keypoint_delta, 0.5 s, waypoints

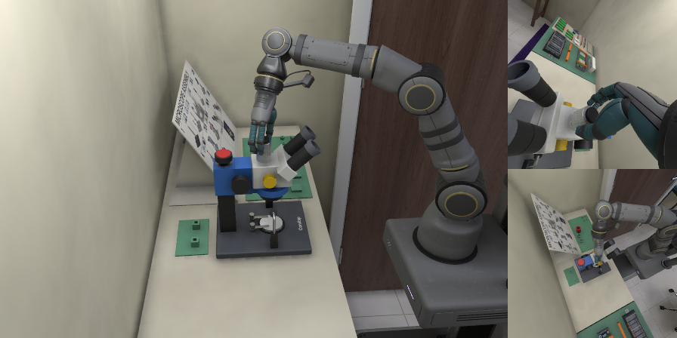R 12 513 845, 0 100 1, -44 1 -90, 41, tips 12 13 104, 20 66 105, 6 66 105. Base. Camera 1597, -1 57 82, 100 2 0

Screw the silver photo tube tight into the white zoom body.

R500501503479500489522499507t500506500i500492500m500491500 B500500500
